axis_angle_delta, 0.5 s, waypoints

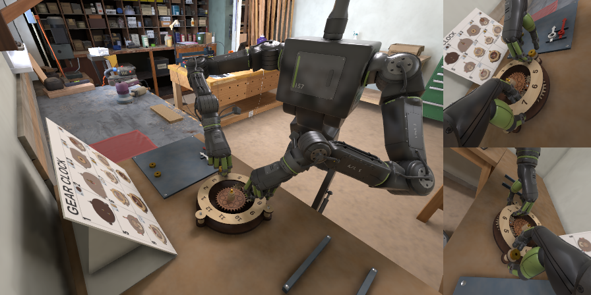R 456 -120 908, -1 -1 -100, 46 89 -1, 33, tips 15 23 124, 24 71 125, 6 71 125, -10 40 66, -21 39 60. L 466 47 895, 2 -1 -100, -63 78 -2, 26, tips 15 -27 124, 24 -67 125, 6 -68 125, -10 -43 56, -22 -42 51. Base. Camera 886 252 1362, -63 -55 -54, -67 75 2

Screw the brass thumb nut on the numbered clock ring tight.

right position: 0.1 0.1 0.1; rotation: 0.02 0.00 1.00 46.7; gripper: 3.2; thumb: -0.1 -0.1 0.0; index: 0.0 0.0 0.0; middle: 0.0 -0.1 0.0; ring: 0.0 0.0 -0.1; little: 0.0 0.0 0.0
left position: 0.0 0.0 0.0; gripper: 1.1; thumb: 0.2 -1.6 -0.4; index: -0.1 0.9 -0.2; middle: 0.0 0.9 -0.3; ring: 0.0 0.0 0.0; little: 0.0 0.0 0.0
base: 0.0 0.0 0.0
